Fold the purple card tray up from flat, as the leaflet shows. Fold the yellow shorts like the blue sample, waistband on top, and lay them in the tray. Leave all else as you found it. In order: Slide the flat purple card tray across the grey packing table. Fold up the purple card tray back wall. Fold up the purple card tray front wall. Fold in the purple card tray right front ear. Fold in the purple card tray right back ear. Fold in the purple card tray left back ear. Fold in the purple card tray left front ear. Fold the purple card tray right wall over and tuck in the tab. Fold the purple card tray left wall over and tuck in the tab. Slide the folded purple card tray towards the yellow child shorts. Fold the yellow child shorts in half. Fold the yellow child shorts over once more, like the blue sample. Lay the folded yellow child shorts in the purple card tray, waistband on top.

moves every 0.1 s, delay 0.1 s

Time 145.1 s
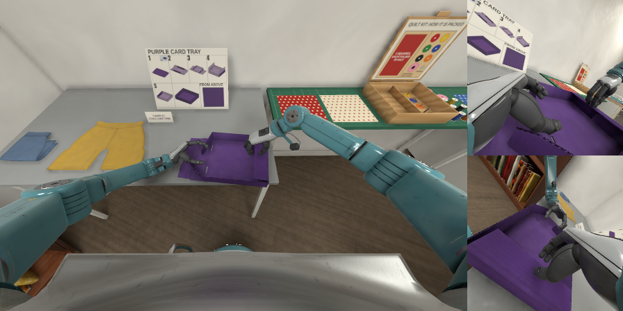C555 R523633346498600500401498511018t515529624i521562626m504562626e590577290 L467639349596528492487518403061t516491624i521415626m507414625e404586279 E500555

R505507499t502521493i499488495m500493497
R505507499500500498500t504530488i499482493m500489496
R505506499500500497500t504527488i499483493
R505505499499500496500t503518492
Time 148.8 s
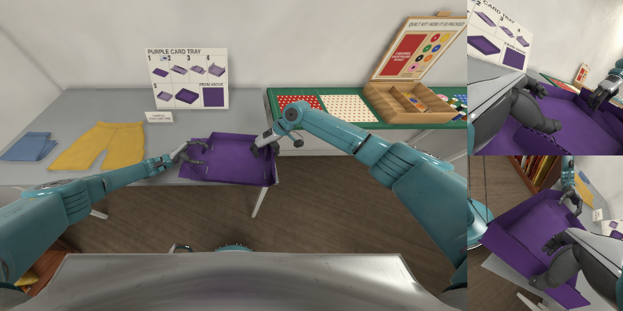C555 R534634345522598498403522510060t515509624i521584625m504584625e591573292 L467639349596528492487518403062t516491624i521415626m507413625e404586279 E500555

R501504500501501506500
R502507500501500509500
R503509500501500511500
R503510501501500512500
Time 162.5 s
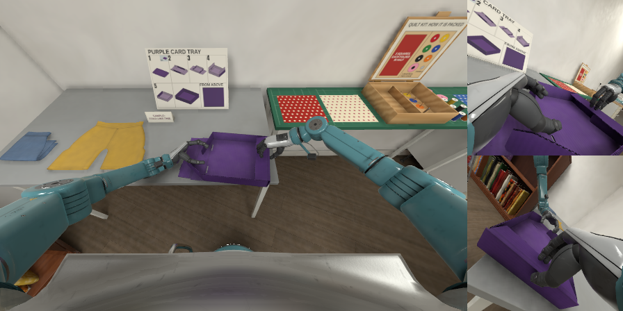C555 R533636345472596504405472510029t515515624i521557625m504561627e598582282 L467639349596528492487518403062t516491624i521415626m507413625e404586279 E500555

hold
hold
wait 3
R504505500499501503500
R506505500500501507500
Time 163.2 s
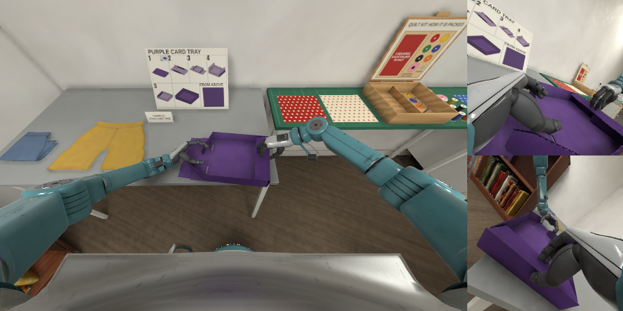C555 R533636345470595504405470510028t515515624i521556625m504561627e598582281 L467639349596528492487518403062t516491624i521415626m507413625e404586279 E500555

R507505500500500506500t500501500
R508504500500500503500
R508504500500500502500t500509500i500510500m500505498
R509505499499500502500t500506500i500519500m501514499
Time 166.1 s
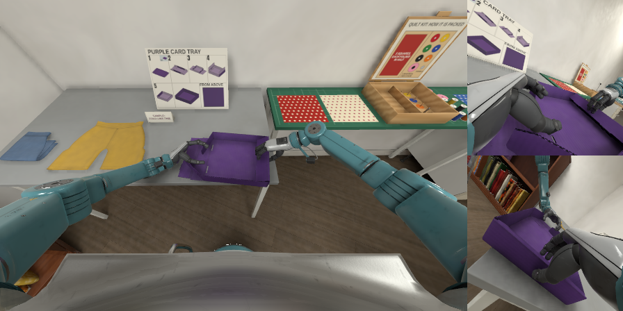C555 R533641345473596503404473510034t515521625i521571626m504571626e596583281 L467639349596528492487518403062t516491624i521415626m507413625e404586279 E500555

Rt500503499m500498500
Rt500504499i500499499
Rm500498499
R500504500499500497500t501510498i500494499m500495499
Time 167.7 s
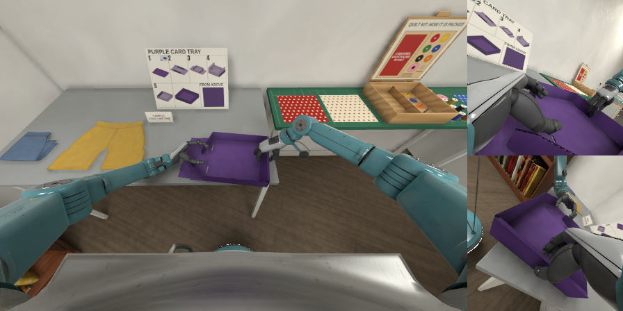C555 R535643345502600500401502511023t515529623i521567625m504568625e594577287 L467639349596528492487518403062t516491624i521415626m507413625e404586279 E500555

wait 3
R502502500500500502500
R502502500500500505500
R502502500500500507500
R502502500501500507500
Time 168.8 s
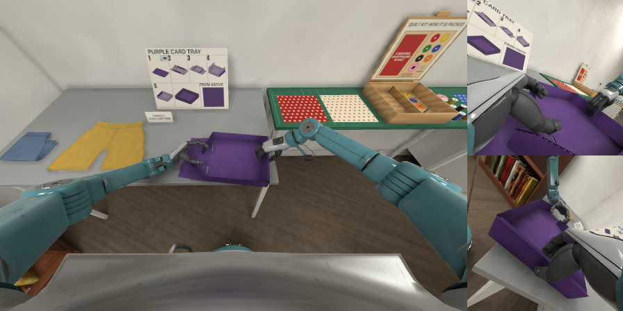C555 R535643345487599502401487511023t515530623i521568625m504569625e596580283 L467639349596528492487518403062t516491624i521415626m507413625e404586279 E500555

Ri500494499
Rt501505499i499493498
Rt501506499m500495499
Rt501507498i499492498
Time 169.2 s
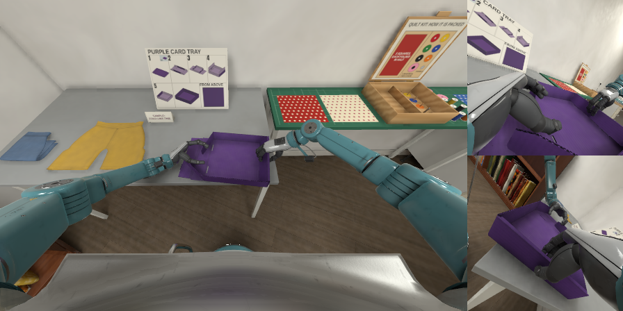C555 R535643345485599502402484511022t515530623i521567625m504568625e596581283 L467639349596528492487518403062t516491624i521415626m507413625e404586279 E500555

Rt501508498i500492498m500495498
Rt501509498i500491498m501494498
Rt501510498i500491498
Rt501511497i500490497
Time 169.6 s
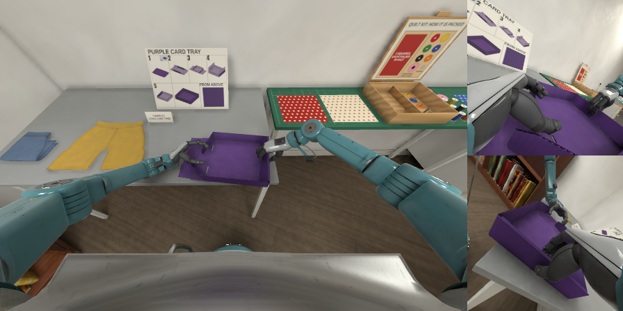C555 R535643345485599502402484511019t515532623i521565625m504566625e596581283 L467639349596528492487518403062t516491624i521415626m507413625e404586279 E500555

Rt501512496i500490497m500494498
Rt502513496i499489497m500494498
Rt502514496
hold
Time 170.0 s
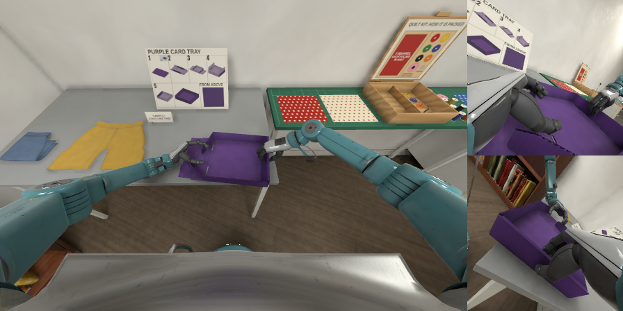C555 R535643345485599502402485511015t515533623i521563625m504564625e596581283 L467639349596528492487518403062t516491624i521415626m507413625e404586279 E500555

R499500500t502516495i500488496m500494498
R498500500
R498500500t502518494i500487496m500493498
Rt502519493i499486495
Rt502521492m500493497
hold
Rt503523491i499485495m500493497
hold
Rt503524490i499484494m501492497
Rt503525490i500483494
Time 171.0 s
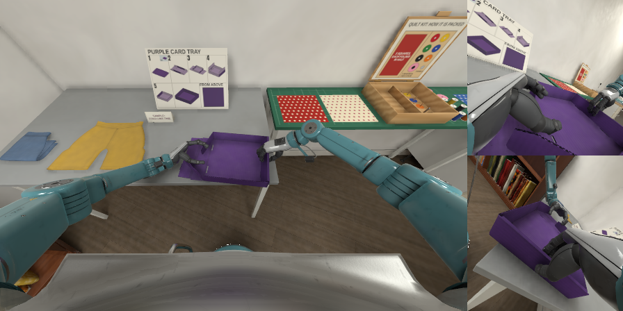C555 R535643344485599502402485511014t515533623i520562625m504563625e596581283 L467639349596528492487518403062t516491624i521415626m507413625e404586279 E500555

Rt503526489i500483493
Rt504527488i500482492m500491496
hold
R497500501500500499500t501514495i499491497m500495498
R495499501500500497500t499500500i499500500m501500500
R493499501499499494500t500499500i500501500m500501500
R493501501498499490500t500499500i500502500m500502500
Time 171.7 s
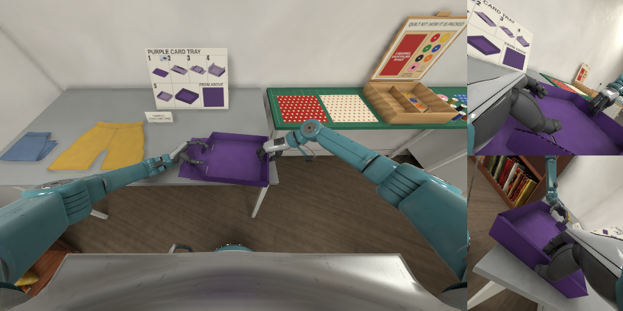C555 R535643344487599502402487511015t515532623i521562625m505562625e596580283 L467639349596528492487518403062t516491624i521415626m507413625e404586279 E500555

R495503501498500487500t500502499i500502500m500502500
R496504501499500486500m500502500
R496504501499500486500t500505499
R497503501499500487500
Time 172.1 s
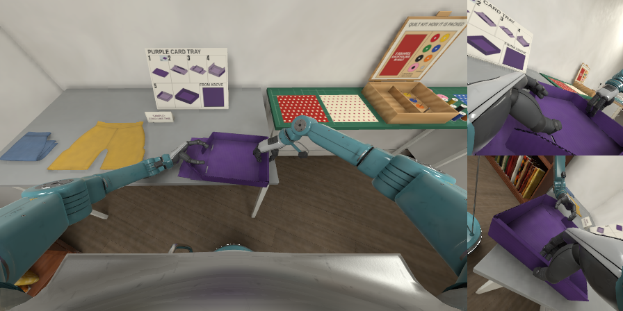C555 R533643345503600500401503511024t515526624i521565625m505566625e593577288 L467639349596528492487518403062t516491624i521415626m507412625e404586279 E500555

R498504501498500488500t500503500i500501501m500501501
R498504501498500489500t500507499i500499500m500499500
R499503500499500492500t500509498i500497499
R500503500500500496500t500508498
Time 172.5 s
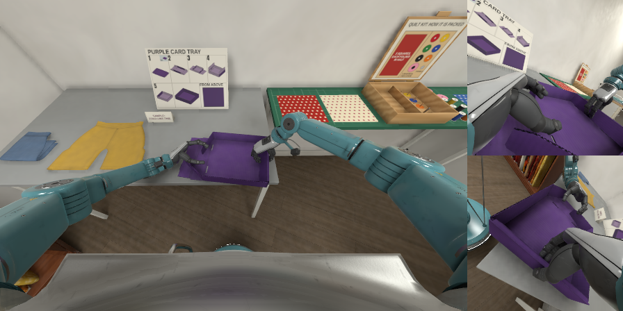C555 R533644345522598498403522510026t515525625i521566625m505567625e588575292 L467639349596528492487518403062t516491624i521415626m507412625e404586279 E500555

hold
hold
Rt500509498i500497499m500498499
R500501501500500499500t501517496i499492498m500495499
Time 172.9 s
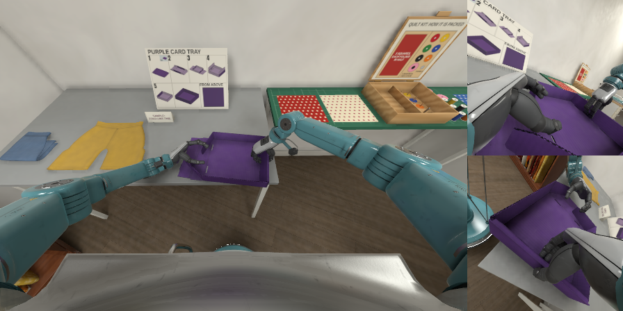C555 R533644345523597498403524511025t515526624i521565625m505566625e588575292 L467639349596528492487518403062t516491624i521415626m507412625e404586279 E500555

R501501500t502527491i499485495m500492497e500497503
R502501500499500499500t503532488i499482494m500490496
R502502500499500499500m500490496
R502502500500500498500
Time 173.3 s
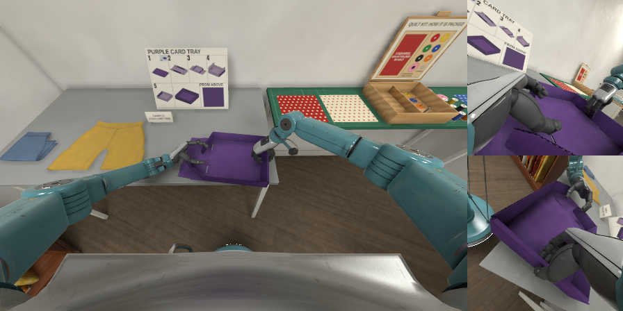C555 R534644344524597497404524510020t515529624i521563624m504565625e588574293 L467639349596528492487518403062t516491624i521415626m507412625e404586279 E500555

R502502500i499483494
Rm500489496
R502502501
hold
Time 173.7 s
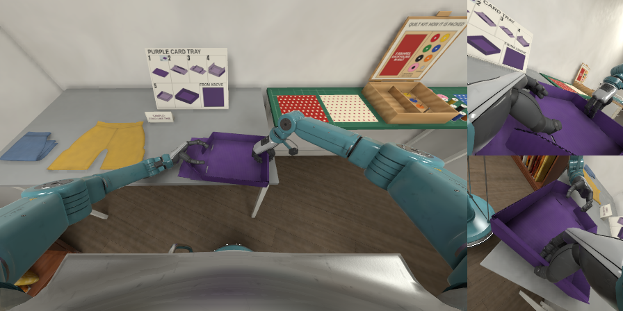C555 R534644344525597498404525510019t515530624i520563624m504565625e588574293 L467639349596528492487518403062t516491624i521415626m507412625e404586279 E500555

R502502501
hold
hold
hold
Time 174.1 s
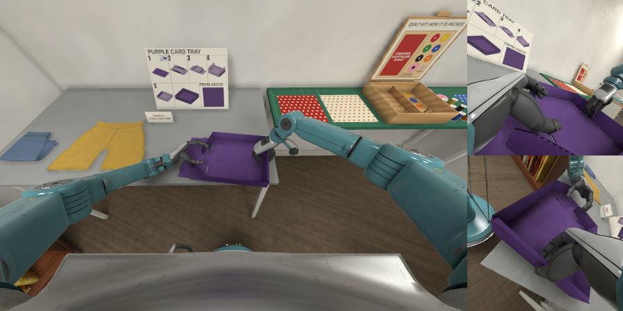C555 R534644344525597498404525510017t515531623i520562624m504564625e588574293 L467639349596528492487518403062t516491624i521415626m507412625e404586279 E500555

hold
R501502501
hold
hold
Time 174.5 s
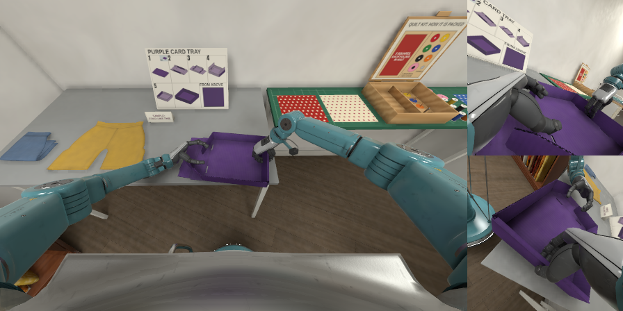C555 R534644344525597498404525510016t515531623i520561624m504563624e588574293 L467639349596528492487518403062t516491624i521415626m507412625e404586279 E500555

hold
hold
hold
hold
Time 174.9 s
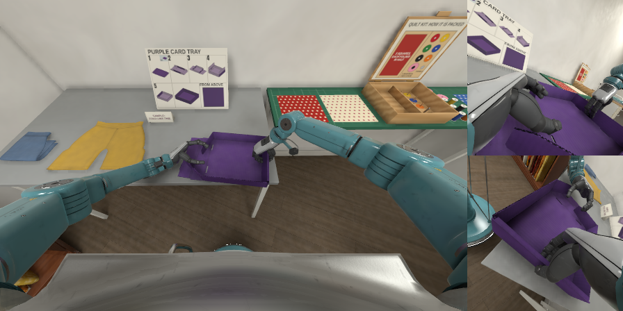C555 R534644344525597498404525510016t515531623i520561624m504563624e588574293 L467639349596528492487518403062t516491624i521415626m507412625e404586279 E500555

hold
hold
hold
hold
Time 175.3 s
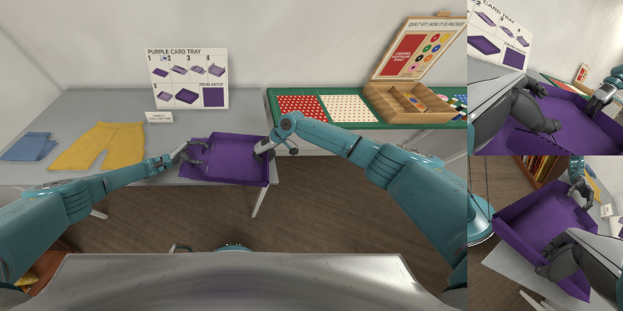C555 R534644344525597498404525510015t515532623i520561624m504563624e588574293 L467639349596528492487518403062t516491624i521415626m507412625e404586279 E500555

hold
hold
hold
hold
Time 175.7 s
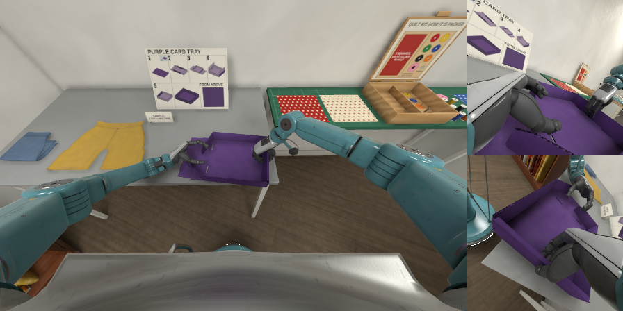C555 R534644344525597498404526510015t515532623i520561624m504563624e588574293 L467639349596528492487518403062t516491624i521415626m507412625e404586279 E500555

hold
hold
Rt502526489
hold
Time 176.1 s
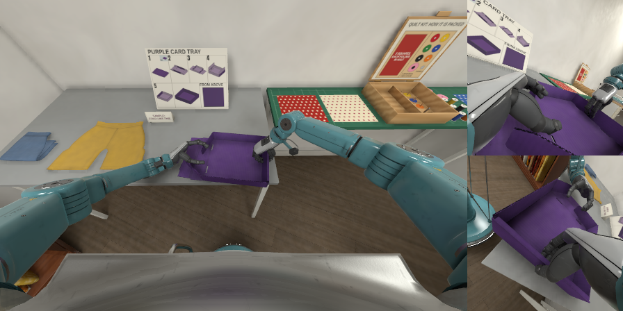C555 R534644344526597498404526510014t515532623i520561624m504562624e588574293 L467639349596528492487518403062t516491624i521415626m507412625e404586279 E500555

hold
hold
hold
hold
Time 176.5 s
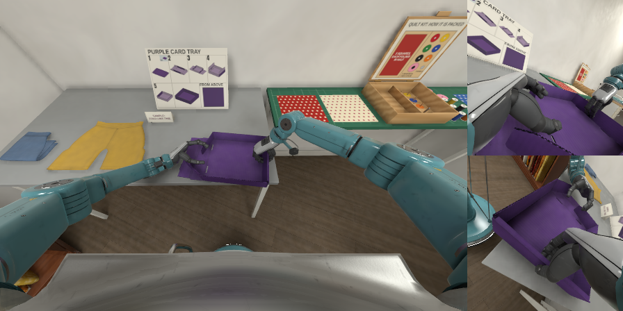C555 R534644344526597497404526510013t515533623i520560624m504562624e588574293 L467639349596528492487518403062t516491624i521415626m507412625e404586279 E500555

hold
hold
hold
hold
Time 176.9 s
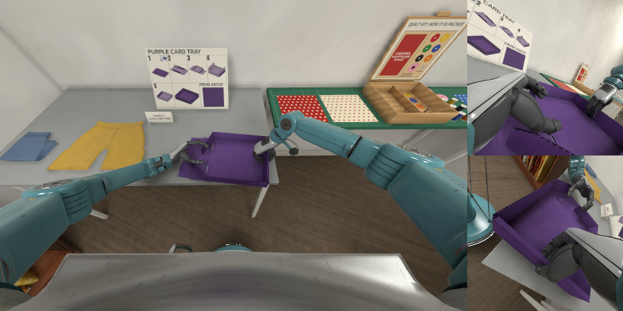C555 R534644344526597497404526510013t515533623i520560624m504562624e588574293 L467639349596528492487518403062t516491624i521415626m507412625e404586279 E500555

R500501501500500504500
R501499501501500508500
R501499500501500509500
R501498500501500509500t503526490i500483493m501490496
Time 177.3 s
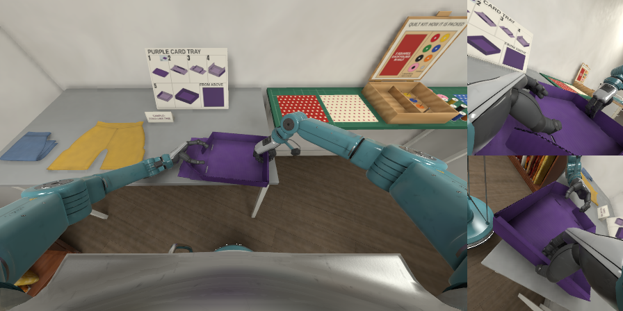C555 R535644344519598498402519511012t514534622i520560624m504561624e591575291 L467639349596528492487518403062t516491624i521415626m507412625e404586279 E500555

R501499501501500509500
R501499501501500507500
R500499501500500504500
hold
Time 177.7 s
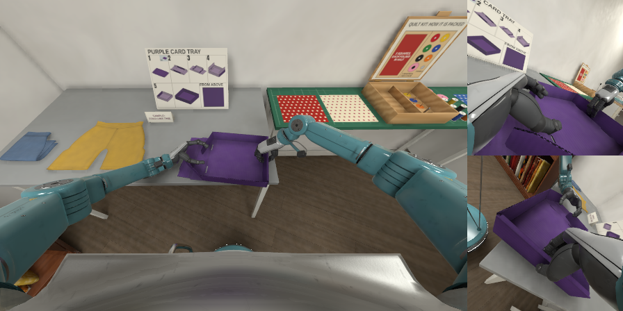C555 R535644344508600500401508511009t515535622i520560624m505560624e593576288 L467639349596528492487518403062t516491624i521415626m507412625e404586279 E500555

R499500501
hold
hold
R497500501500500499500t501512496i500491497m500495498
R495501501500500498500t500499500i500500501m500499500
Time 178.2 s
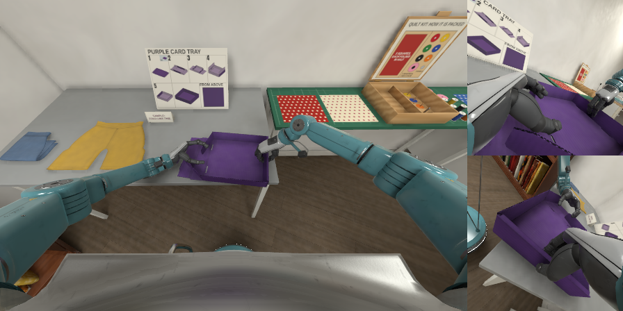C555 R535644344507600499401507511009t515536622i520559624m505560624e593576288 L467639349596528492487518402062t516491624i521415626m507412625e404586279 E500555

R494502501500500498500i500501500m500501500
R495503501500500498500t500500499i500502500m500502500
R497504501500500498500t500502499
R498505501500500498500i500500499
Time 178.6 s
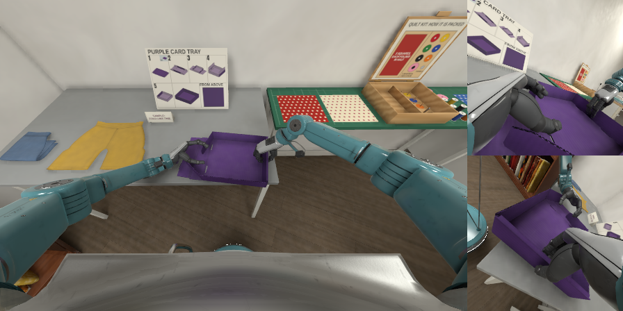C555 R534644344510600499401510511014t515531623i520560624m505560624e592576289 L467639349596528492487518403062t516491624i521415626m507412625e404586279 E500555

R499504501499500497500t500504499i500499500
R499503501t500505499
R499502501500500498500t500506499
R499502500t500507499
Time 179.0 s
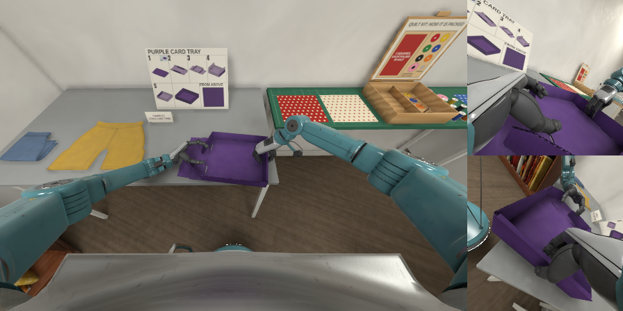C555 R534645345513599499401513511015t515530623i520560624m505561624e591576290 L467639349596528492487518403062t516491624i521415626m507412625e404586279 E500555

hold
Rt500507498
Rt500500501i501501502m499500502
R500501500t500498501i501499501m499498501
Rt501498501i501497501m499497501
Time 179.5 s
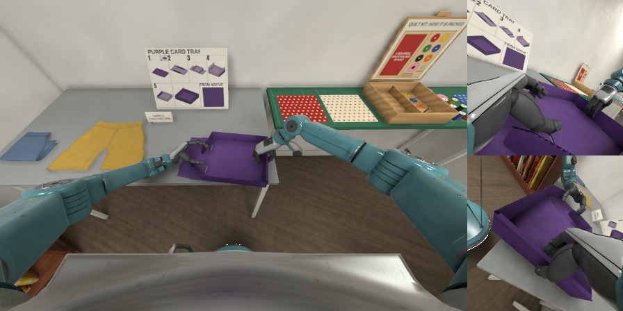C555 R533645345514599499402514511016t514530624i521561625m504562625e591576290 L467639349596528492487518403062t516491624i521415626m507412625e404586279 E500555

R503502500t501506499i500496499m500499500
Rt502519494i499490496m500496498
R504502500t503530489i499483492m501493496
Rt503531487i499479491m501490495
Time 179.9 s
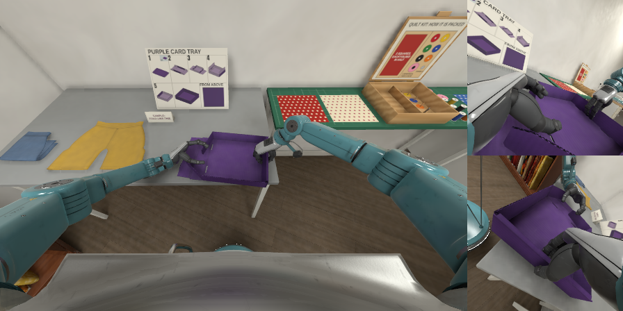C555 R534645345514599499402514511015t515531624i521561626m504561625e591576290 L467639349596528492487518403062t516491624i521415626m507412625e404586279 E500555

R503501500500500501500m501489495
R501500500500500502500i497479491m500490496
R500499500500500504500
R501499500500500506500m500492497
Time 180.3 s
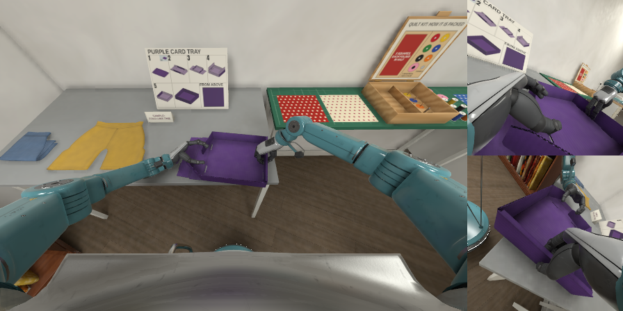C555 R535646344512599499401512511004t515538622i523557624m505557623e592576289 L467639349596528492487518403062t516491624i521415626m507412625e404586279 E500555

R501499501501500507500t504524489
R501499501501500507500
R501499501
hold
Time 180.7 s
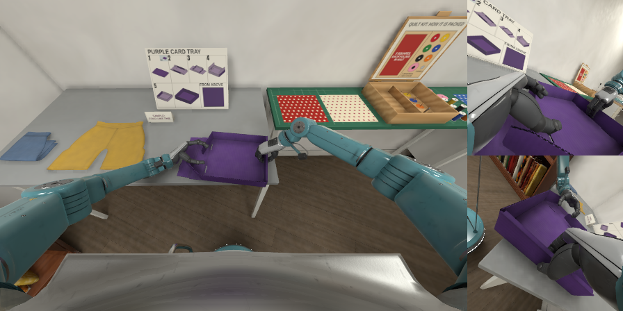C555 R535645344503600500401503511003t514538622i517556624m505557624e594578287 L467639349596528492487518403062t516491624i521415626m507412625e404586279 E500555

R500500501
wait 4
R500500501
hold
hold
R500502501500500497500
R499503501499500493500
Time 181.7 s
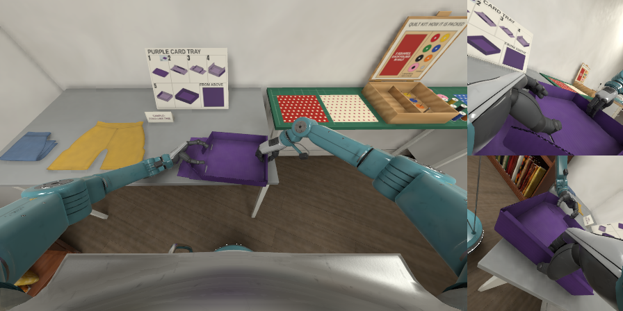C555 R535645344502600500401502511003t514538622i517557624m505557624e593578287 L467639349596528492487518403063t516491624i521415626m507412625e404586279 E500555

R498503501499500490500
R499503501499500490500t504523490i503481492m500492496
R499504500499500492500
R499504500499500493500
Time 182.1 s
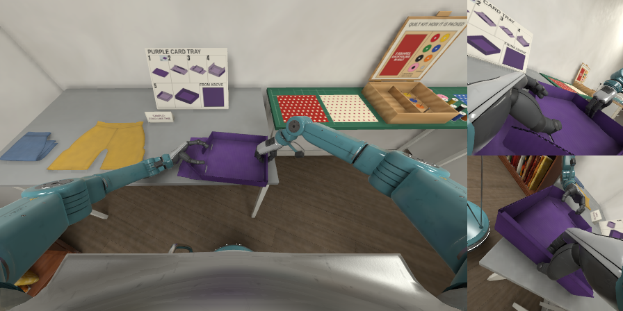C555 R535646345515599499402515511004t514538623i518556624m504557624e590576290 L467639349596528492487518403063t516491624i521415626m507412625e404586279 E500555

R500504500499500495500
Rt503525489i501483492
hold
hold
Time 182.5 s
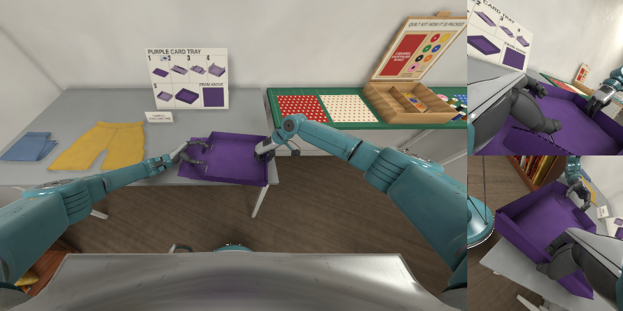C555 R535646345520598498403520511004t514537623i518555624m504556623e589576291 L467639349596528492487518403063t516491624i521415626m507412625e404586279 E500555

hold
Ri503482492m500494497 L499497500499501502500
L500490500501503503500
L500481501504506504500
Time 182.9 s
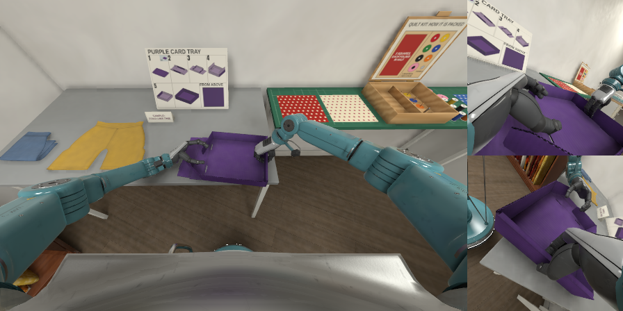C555 R535646345520598498403520511004t514537623i520555624m504556623e589575291 L467638349595530491484519403062t516491624i521415626m504413625e402585279 E500555

Rt502526488i500484493 L502476500507508505500
L507478498509509507500t500501500
L513483496509510507500
Ri498485493 L516486495510511507500
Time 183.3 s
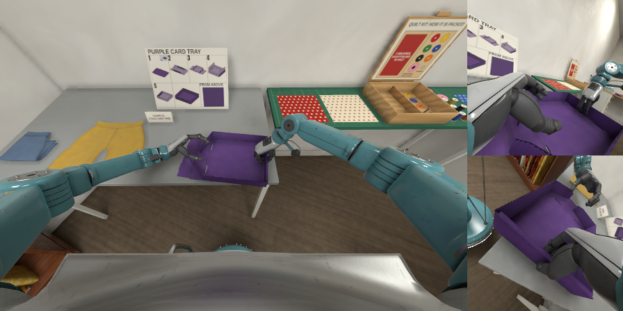C555 R535646345520598498403520511004t515537623i522555624m504556623e589575291 L469630348591539484472527408062t516491624i521415626m504414625e398579280 E500555

L516487495510511508500
L517487495510510508500
L517487494510510507500
L517488494510511507500
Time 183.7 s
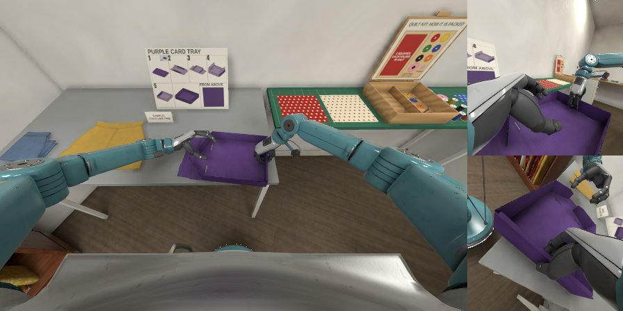C555 R535646345520598498403520511004t515537623i522555624m504556623e589575291 L477624345582553477453537419062t515492624i521415626m504414625e397573285 E500555

L518489493511511508500
L519493492511511508500
L520498490510511507500
L521500489510510507500
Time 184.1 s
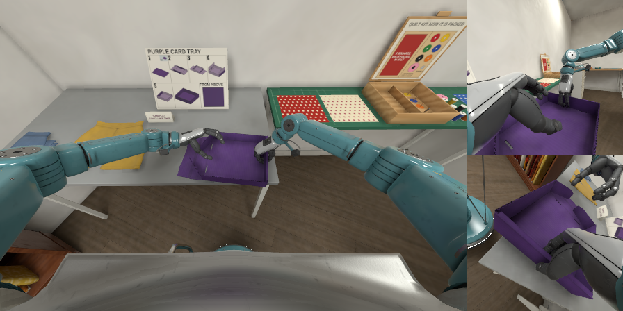C555 R535646345520598498403520511004t515537623i522555624m504556623e589575291 L484622341571565474437542435062t515492624i521415626m504414625e399568289 E500555

L522500488510510508500
L522499488510511508500
L522500489510511507500
L521500489510510507500
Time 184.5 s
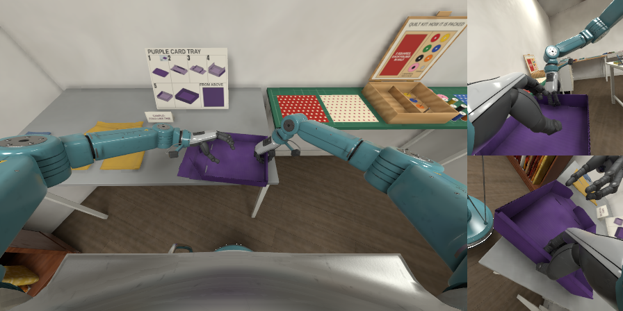C555 R535646345520598498403520511004t515537623i522555624m504556623e589575291 L492622337560575474425543450062t515492624i521415626m504414625e401566292 E500555

L521500488511510508500
L522499488511510508500
L522500488510511508500
L521501488510511508500
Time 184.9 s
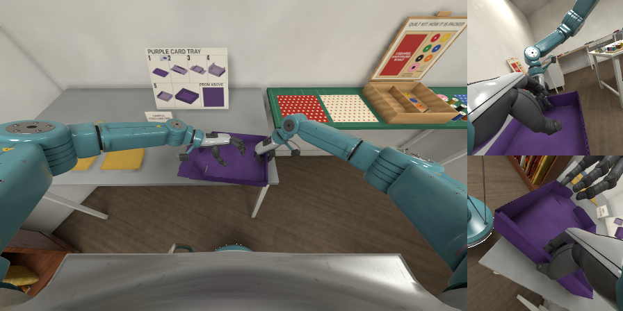C555 R535646345520598498403520511004t515537623i522555624m504556623e589575291 L502623331546586479413540471062t515492624i521415626m504414625e408559298 E500555

L522503489510510507500
Rm501495498 L524507491510510507500
L526510493510511508500
L527512494511511508500
